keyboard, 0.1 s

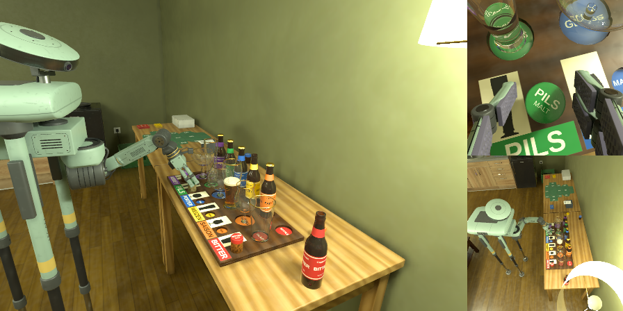R -182 530 1175, 52 85 10, 19 0 -98, 61. Base. Camera 602, 1 33 95, 100 -2 0

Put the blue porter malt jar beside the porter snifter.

> a2 r17 s1
